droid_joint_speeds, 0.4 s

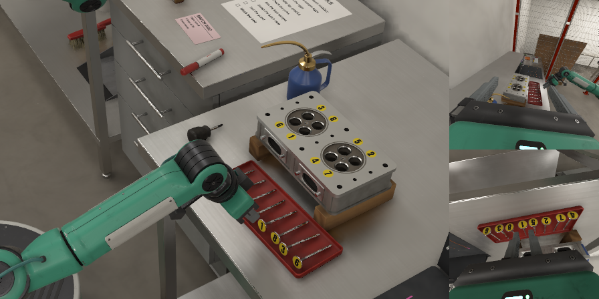R joints 52 29 -45 85 -124 76 -5, 742 -163 78, 40 34 -85, -66 75 -1, 20. L joints 31 39 8 121 -100 68 -11, 594 293 381, 71 -68 -16, -69 -72 -1, 110. Torso joints 661. Camera 784 -1118 1150, -7 72 -69, 99 12 3

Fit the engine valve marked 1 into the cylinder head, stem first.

[0.06, -0.13, -0.04, -0.21, -0.03, -0.07, -0.06, 0.82, 0.00, 0.00, 0.00, 0.00, 0.00, 0.00, 0.00, 0.00, 0.000]
